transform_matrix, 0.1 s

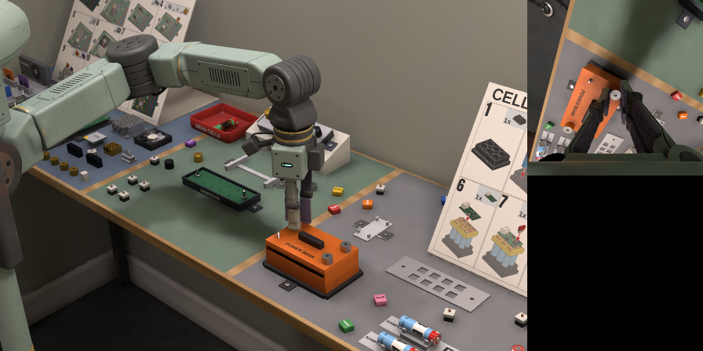R 485 -430 73, 0 0 -100, 99 15 0, 15. Base. Camera -648 -953 856, 78 40 -49, 43 -90 -5
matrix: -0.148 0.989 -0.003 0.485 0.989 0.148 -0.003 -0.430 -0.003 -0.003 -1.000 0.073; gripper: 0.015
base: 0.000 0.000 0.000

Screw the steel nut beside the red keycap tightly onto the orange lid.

matrix: -0.026 1.000 -0.003 0.485 1.000 0.026 -0.003 -0.430 -0.003 -0.003 -1.000 0.072; gripper: 0.008
